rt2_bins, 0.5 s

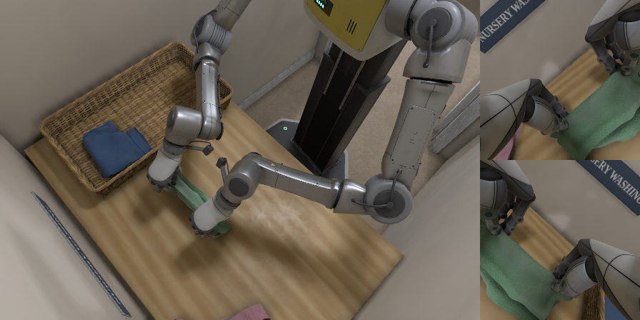R 678 11 92, -3 -1 -100, 96 27 -3, 2, tips 16 37 135, 25 55 136, 7 56 137, -11 51 131. L 658 169 92, -3 0 -100, -100 1 3, 1, tips 16 -39 136, 26 -56 136, 7 -57 138, -11 -51 132. Base. Camera 809 440 1089, -31 -34 -89, -80 60 6

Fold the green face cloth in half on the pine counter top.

0 98 124 161 132 119 128 255 128 128 128 128 128 128 128 128 128 128 128 128 98 124 161 128 119 128 255 128 128 128 128 128 128 128 128 128 128 128 128 128 128 128
